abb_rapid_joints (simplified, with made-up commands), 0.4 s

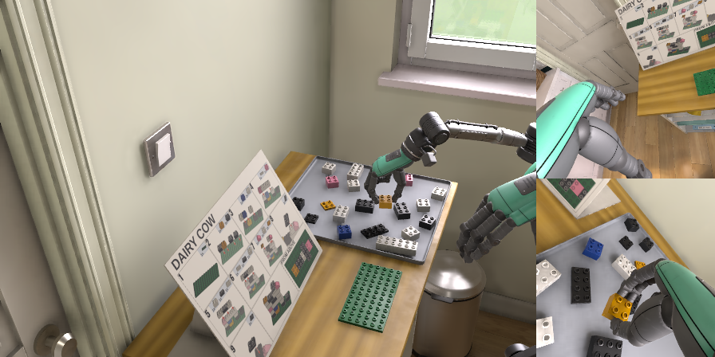R joints -46 65 76 132 73 -76 27, 407 -429 70, -1 0 -100, 99 -16 -1, 27, tips 15 24 124, 24 67 126, 6 67 125, -10 40 62, -21 39 56. L joints 148 43 -70 116 106 -110 76, 349 95 347, 0 0 -100, -100 0 0, 96, tips 15 12 123, 21 -106 124, 4 -106 125, -13 -107 122, -28 -104 102. Torso joints 160. Base. Camera 691 751 909, 1 -84 -54, -100 2 -5
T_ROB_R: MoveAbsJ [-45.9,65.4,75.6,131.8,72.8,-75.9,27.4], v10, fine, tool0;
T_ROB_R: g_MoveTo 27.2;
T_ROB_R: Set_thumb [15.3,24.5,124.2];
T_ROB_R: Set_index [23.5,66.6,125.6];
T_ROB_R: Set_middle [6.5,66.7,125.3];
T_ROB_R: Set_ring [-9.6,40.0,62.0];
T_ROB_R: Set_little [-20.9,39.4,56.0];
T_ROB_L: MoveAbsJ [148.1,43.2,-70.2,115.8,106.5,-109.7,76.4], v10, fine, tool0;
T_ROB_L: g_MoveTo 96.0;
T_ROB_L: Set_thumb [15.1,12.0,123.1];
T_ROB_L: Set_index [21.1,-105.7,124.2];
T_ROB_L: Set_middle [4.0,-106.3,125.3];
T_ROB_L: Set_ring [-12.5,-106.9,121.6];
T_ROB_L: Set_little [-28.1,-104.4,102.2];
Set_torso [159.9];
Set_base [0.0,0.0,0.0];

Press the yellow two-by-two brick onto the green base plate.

T_ROB_R: MoveAbsJ [-45.0,86.7,68.5,134.0,64.7,-77.5,57.3], v300, fine, tool0;
T_ROB_R: g_MoveTo 12.3;
T_ROB_R: Set_thumb [16.3,35.7,121.7];
T_ROB_R: Set_index [22.6,59.5,123.6];
T_ROB_R: Set_middle [5.9,61.0,123.2];
T_ROB_R: Set_ring [-9.6,40.9,57.3];
T_ROB_R: Set_little [-20.9,39.9,52.7];
T_ROB_L: MoveAbsJ [148.0,43.2,-70.2,115.8,106.5,-109.7,76.4], v10, fine, tool0;
